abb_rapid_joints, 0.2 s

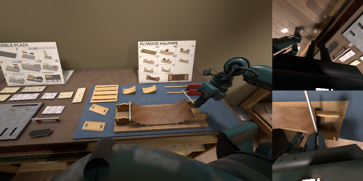R joints 115 99 -118 120 -78 82 20, 309 -379 993, -1 30 -95, 2 -95 -31, 7. L joints 64 101 -67 122 93 -85 -57, 303 444 1012, 0 0 -100, 98 19 0, 18. Torso joints 447. Base. Head -15 45. Camera 108 -21 1378, 68 -19 -71, -26 -96 0
T_ROB_R: MoveAbsJ [114.6,98.9,-118.2,120.3,-78.4,82.4,19.6], vmax, fine, tool0;
T_ROB_R: g_MoveTo 6.6;
T_ROB_L: MoveAbsJ [63.7,100.6,-67.2,121.5,92.7,-84.9,-57.3], vmax, fine, tool0;
T_ROB_L: g_MoveTo 18.0;
Set_torso [447.3];
Set_base [0.0,0.0,0.0];
Set_head [-15.3,44.9];

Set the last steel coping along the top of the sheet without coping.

T_ROB_R: MoveAbsJ [117.6,109.2,-120.6,127.5,-81.2,82.0,29.1], vmax, fine, tool0;
T_ROB_R: g_MoveTo 0.0;
T_ROB_L: MoveAbsJ [63.7,100.5,-67.2,121.4,92.6,-85.0,-57.3], vmax, fine, tool0;
Set_base [0.0,-0.1,0.0];
